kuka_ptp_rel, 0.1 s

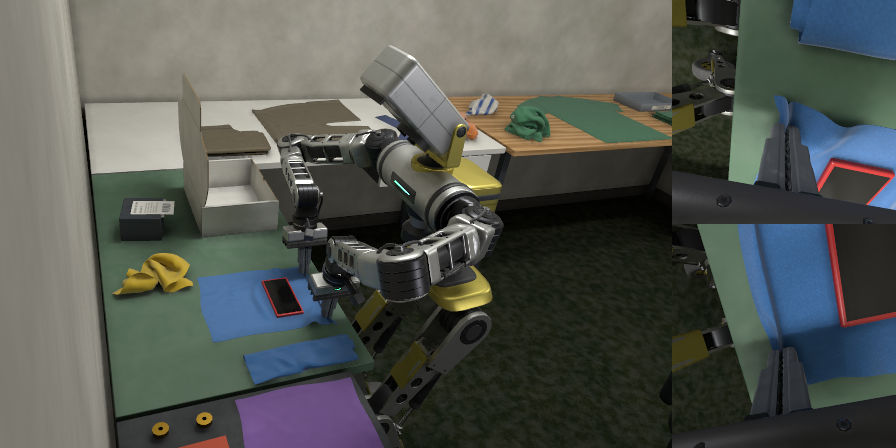R joints 63 52 -83 134 -110 81 -8, 293 -124 15, 1 18 -98, 100 -1 0, 2. L joints 99 31 -119 128 -101 56 7, 299 61 15, 0 -18 -98, 100 -1 0, 2. Torso joints 356. Base. Camera 790 1038 895, -38 -78 -50, -92 38 11

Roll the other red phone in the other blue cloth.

R: PTP_REL {A1 0.34, A2 0.18, A3 0.32, A4 0.23, A5 0.56, A6 0.27, A7 -0.02}
R: GRIP(2.8)
L: PTP_REL {A1 0.35, A2 -0.01, A3 0.36, A4 0.10, A5 0.58, A6 0.26, A7 -0.09}
L: GRIP(2.8)
